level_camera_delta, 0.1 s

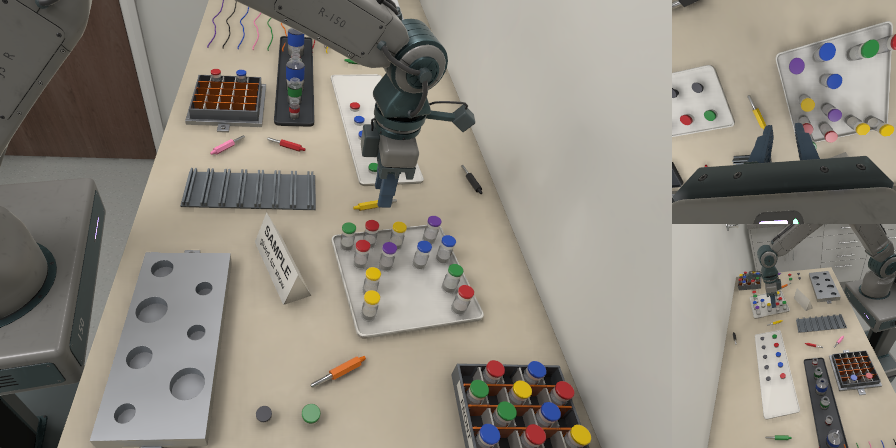R 111 499 555, -1 100 1, 5 1 -100, 30. Camera 587, 5 72 69, 100 -7 0

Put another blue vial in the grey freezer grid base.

R540501452500500500500
